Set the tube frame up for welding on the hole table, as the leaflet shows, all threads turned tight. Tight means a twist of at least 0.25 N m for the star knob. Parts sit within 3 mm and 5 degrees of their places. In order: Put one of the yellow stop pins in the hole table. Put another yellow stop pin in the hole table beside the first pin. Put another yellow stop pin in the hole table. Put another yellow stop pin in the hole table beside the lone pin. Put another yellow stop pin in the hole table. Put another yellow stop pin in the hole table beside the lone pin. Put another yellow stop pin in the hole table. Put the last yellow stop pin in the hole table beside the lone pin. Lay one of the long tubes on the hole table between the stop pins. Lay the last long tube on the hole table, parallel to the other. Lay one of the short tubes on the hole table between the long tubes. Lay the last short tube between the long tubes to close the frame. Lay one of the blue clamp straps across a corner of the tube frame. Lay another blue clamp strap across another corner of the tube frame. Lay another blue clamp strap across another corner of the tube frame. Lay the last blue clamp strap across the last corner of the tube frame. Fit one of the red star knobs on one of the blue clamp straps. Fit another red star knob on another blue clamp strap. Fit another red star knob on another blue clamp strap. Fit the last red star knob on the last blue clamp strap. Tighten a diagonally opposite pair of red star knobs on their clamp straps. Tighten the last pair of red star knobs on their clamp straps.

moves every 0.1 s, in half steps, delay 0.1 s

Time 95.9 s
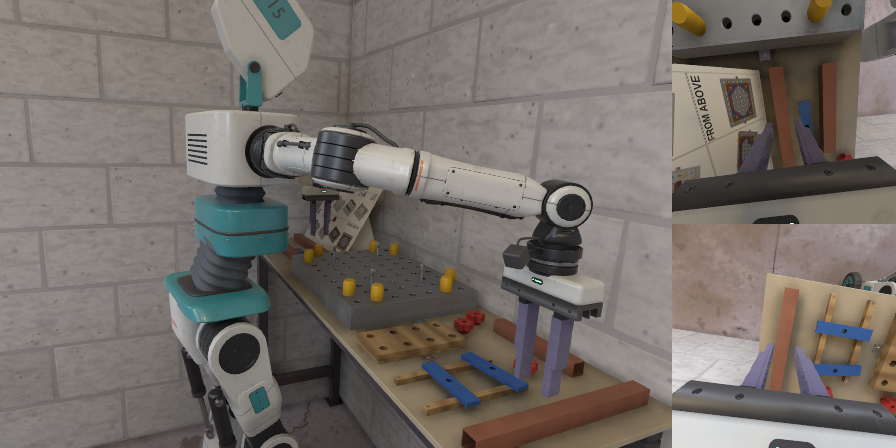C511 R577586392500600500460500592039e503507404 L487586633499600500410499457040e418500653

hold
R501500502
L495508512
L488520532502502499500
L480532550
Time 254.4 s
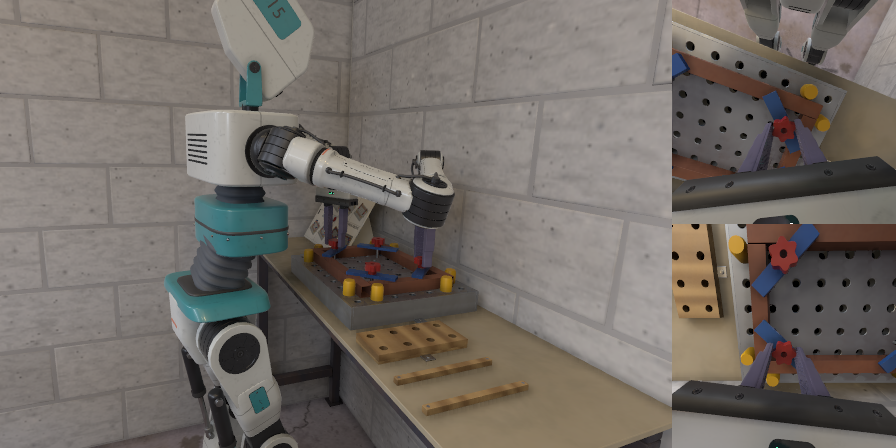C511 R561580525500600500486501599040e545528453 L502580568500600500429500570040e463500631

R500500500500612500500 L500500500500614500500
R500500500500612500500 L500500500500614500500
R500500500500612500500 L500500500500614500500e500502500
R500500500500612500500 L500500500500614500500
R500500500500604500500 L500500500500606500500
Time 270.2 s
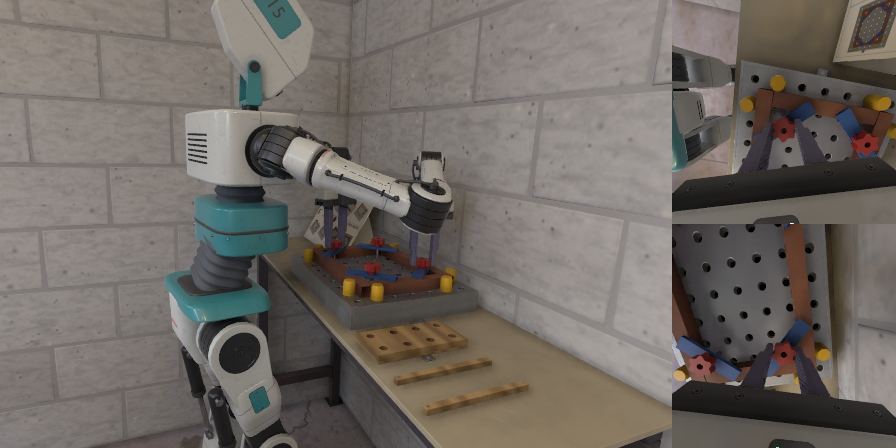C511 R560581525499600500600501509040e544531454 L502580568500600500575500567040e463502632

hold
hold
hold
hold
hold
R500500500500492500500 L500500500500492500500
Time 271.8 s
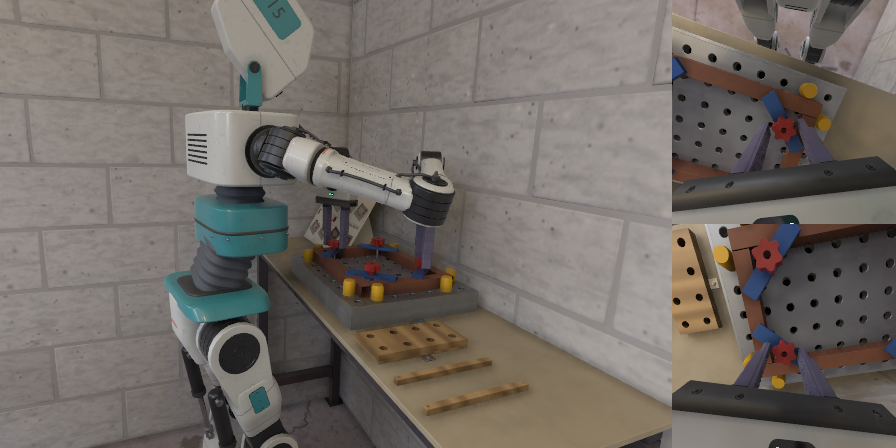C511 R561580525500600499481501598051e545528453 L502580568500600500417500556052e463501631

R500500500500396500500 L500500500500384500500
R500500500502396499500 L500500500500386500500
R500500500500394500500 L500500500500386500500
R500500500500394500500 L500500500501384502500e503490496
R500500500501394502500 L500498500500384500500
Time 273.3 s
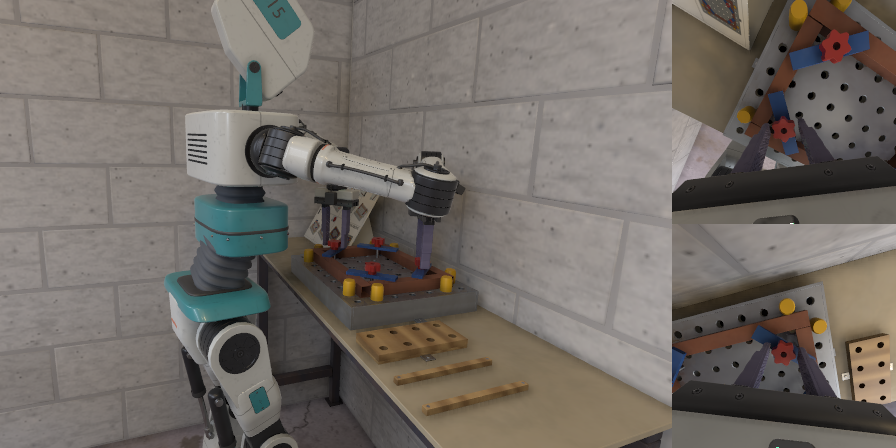C511 R560580525500600501511501401051e546523451 L502580568500600500593500462052e463496630

R500500500500402500500 L499500498500392500500
R500500500500440500500 L500500500500434500500
R500500500500480500500 L500500500500478500500
L500500500
hold
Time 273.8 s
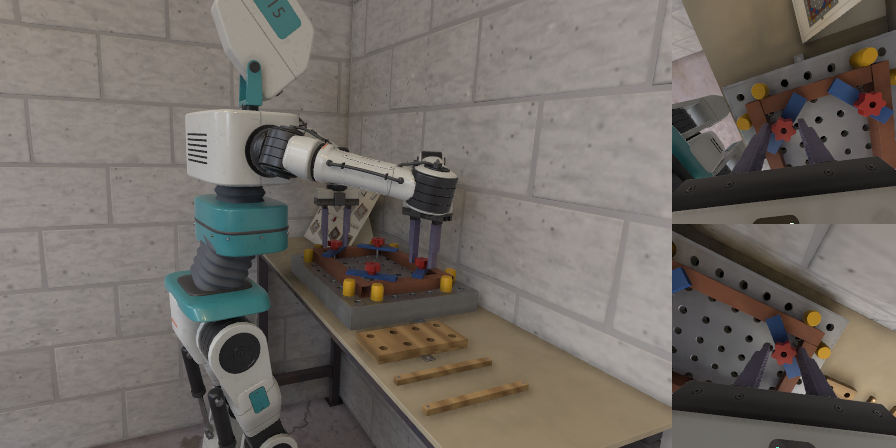C511 R560580525499600500564501423051e546522451 L502580568500600500597500524052e463495630

R500500500499502498460 L500500500500502500460
R500500500499500498460 L500500500500500500460
R500500500500500500460 L500500500500500500460
R500500500500500500460
L500500500500500500460
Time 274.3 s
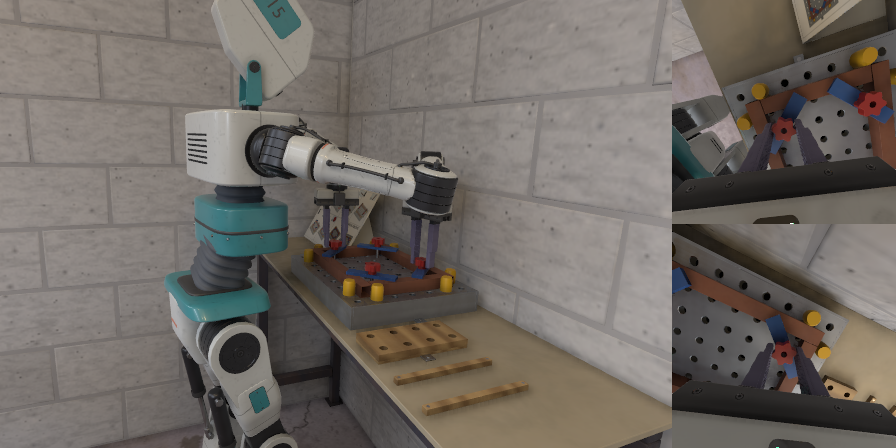C511 R560580525500600500563500422040e546522451 L502580568500600500597500524040e463495630

hold
R500500500500508500500 L500500500500508500500
R500500500500542500500 L500500500500548500500e498498501
R500500500500578500500e501498502 L500500500498590501500
R500500500500592500500 L500500500498606501500
R500500500500596500500 L500500500498610501500
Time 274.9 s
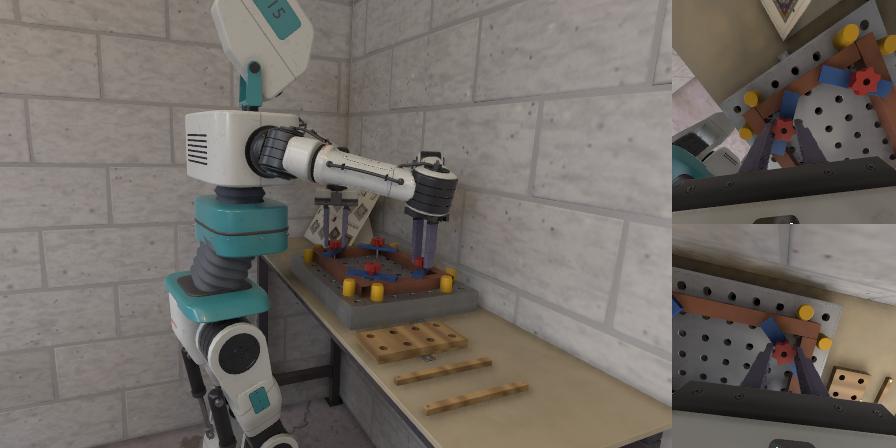C511 R560580525500600500536500407040e546522452 L502580568500600500599500488040e463495630

R502500499500596500500 L500500500498610501500e497504504
R502500499500596500500 L500500500498610501500
R502500499500596500500 L500500500498610501500
R502500499500596500500 L500500500500610500500
R502500499500596500500 L500500500500610500500e500502500
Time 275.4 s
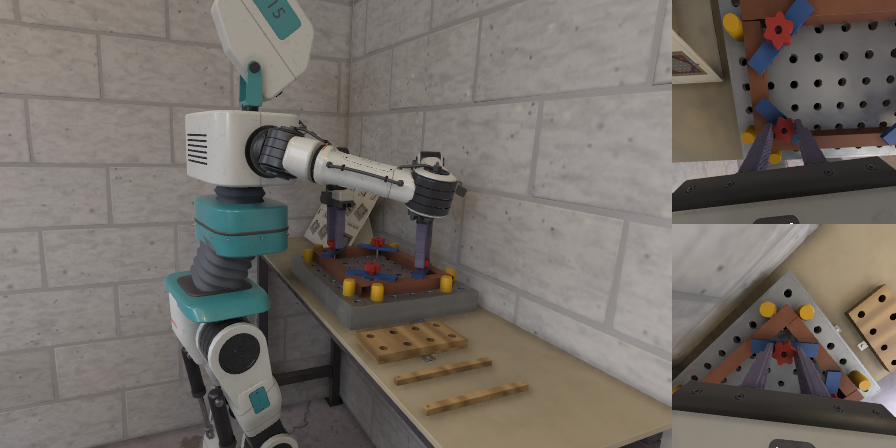C511 R560581525500600500447500415040e546523452 L502580568500600500538500407040e463497630

R502500499500596500500 L500500500500610500500
R502500499500596500500 L500500500500610500500
R502500499500598500500 L500500500500610500500
R501500497500598500500 L500500500500610500500e500500500
R501500497500596500500 L500500500500610500500
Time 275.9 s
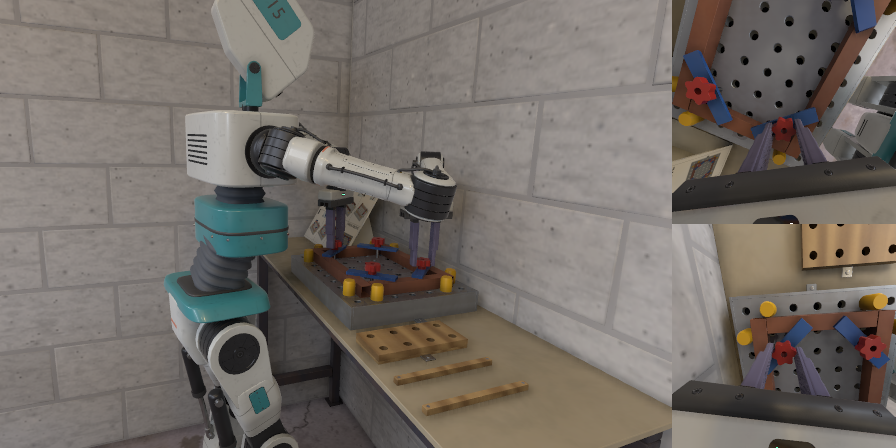C511 R560581525500600500400500492040e546525452 L502580568500600500438500422040e463499631

R499500498500596500500 L500500500500610500500
R499500498500596500500 L501500502500610500500
R499500498500596500500 L501500502500610500500e500502500
R499500498500596500500 L501500502500610500500
R499500498500596500500e499500498 L501500502500610500500
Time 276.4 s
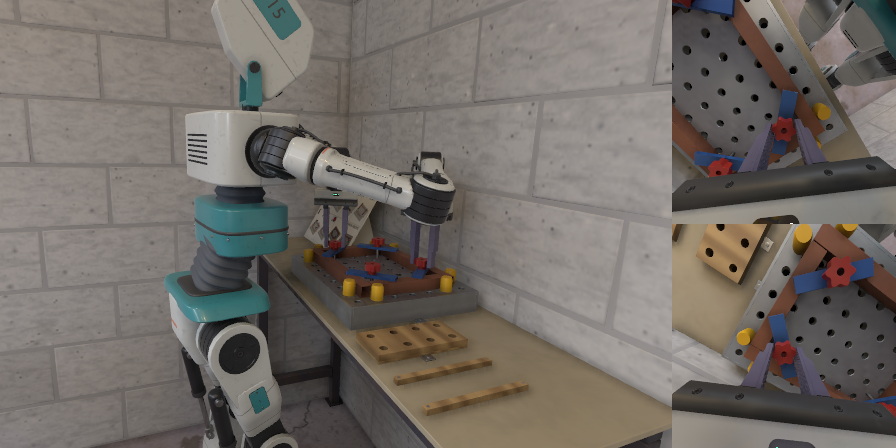C511 R561581525500600500434500575040e545527453 L502580568500600500401500517040e463500631

R499500498500596500500 L501500502500610500500
R499500498500596500500 L501500502500610500500
R499500498500594500500 L501500502500606500500e500502500
R499500498500578500500 L501500502500586500500
R500500500500560500500 L501500502500564500500
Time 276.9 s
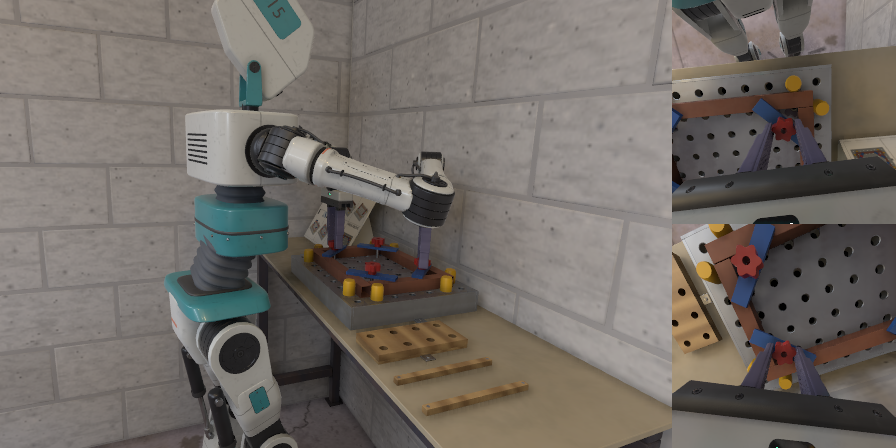C511 R561581525500600500520500598040e545528453 L502581568500600500465500594040e463502631

R500500500500540500500 L501500502500542500500
R500500500500526500500 L502500499500526500500
R500500500500492500500 L500500500500492500500
hold
R500500500500492500500
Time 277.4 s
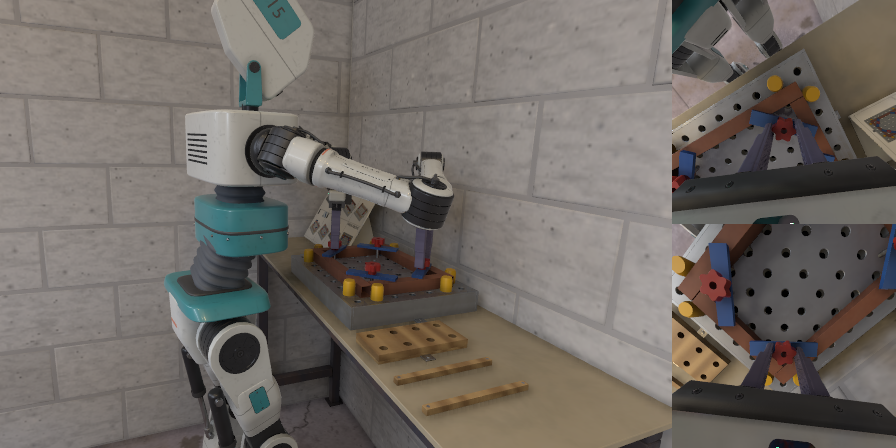C511 R561581525500600500549500587040e545529453 L502581568500600500498500600040e463502631

hold
L500500500500496500500
R500500500500506500500 L500500500500504500500
R500500500500524500500 L500500500500524500500
R500500500500532500500 L500500500500534500500
R500500500500520500500 L500500500500522500500
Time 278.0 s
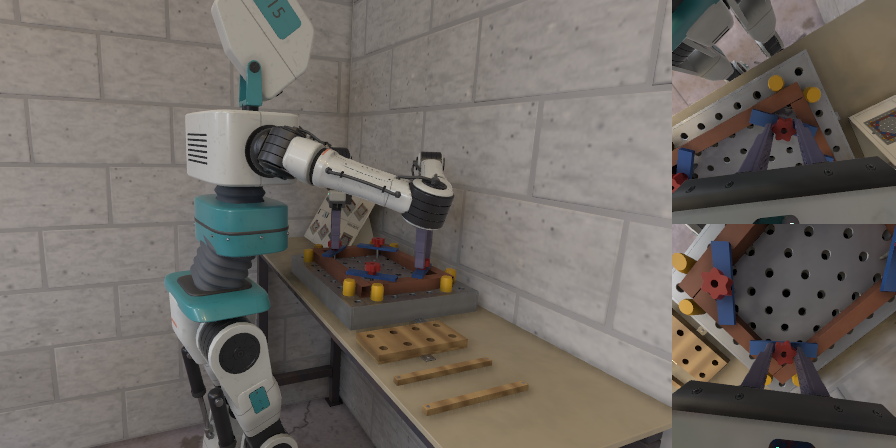C511 R561581525500600500550500586040e545529453 L502581568500600500499500600040e463502631

hold
R500500500500506500500
hold
hold
R500500500500504500512 L500500500500506500512
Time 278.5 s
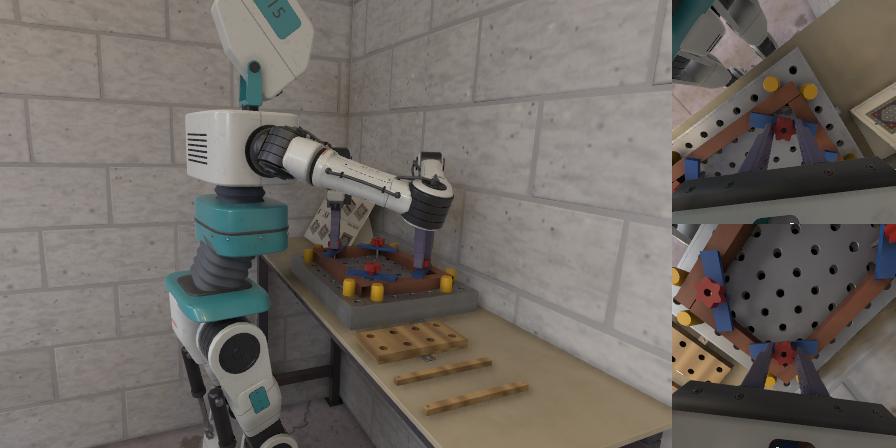C511 R561581525500600500557500582040e545529453 L502581568500600500506500600040e463503631

hold
hold
R500500500500502500500
hold
hold
R500488500 L500488500
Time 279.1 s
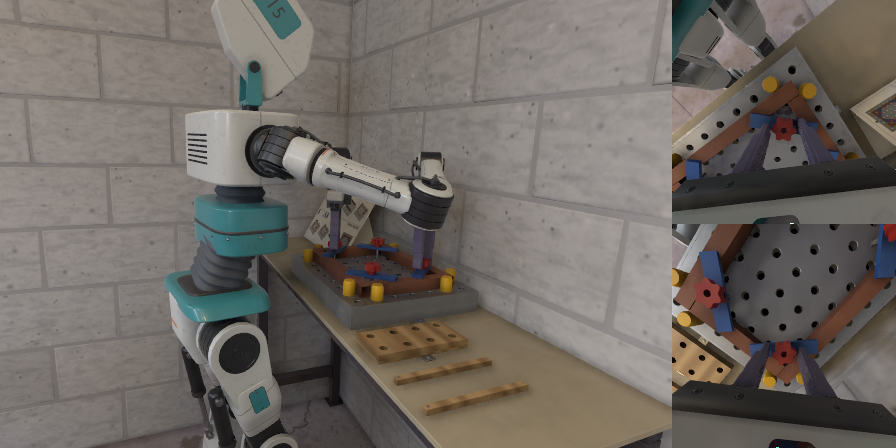C511 R561581525500600500558500582052e545529453 L502581568500600500508500600052e463503631

R500466500e507476501 L500466500
R499440498e511450496 L496442502
R494420489e510434490 L489422504
R484418475e503436480 L471418509
R473434451e489450456 L444436515
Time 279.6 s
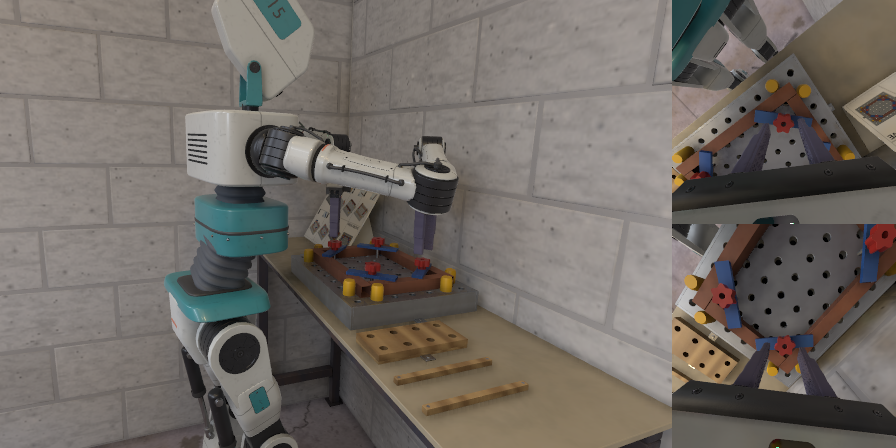C511 R560568524500600500558500581052e547519452 L501568569500600500509500600052e461496632

R467458440e480460443 L434458518
R471476447e478474448 L444476515
R481486465 L463488511
L485496506
R499500498
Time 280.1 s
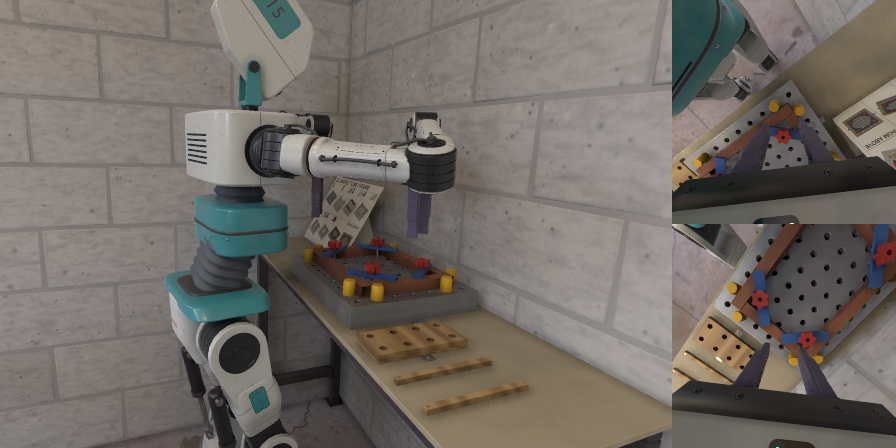C511 R553557511500600500558500581052e542510439 L487557572501600500509500600052e451490639

L500500500
hold
hold
hold
hold
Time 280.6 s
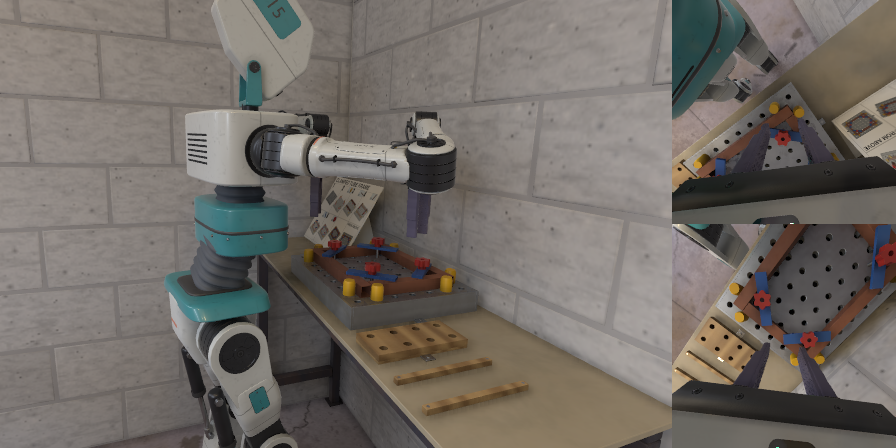C511 R553557511500600500558500581052e542510439 L486557573500600500509500600052e451490639

hold
hold
hold
hold
hold
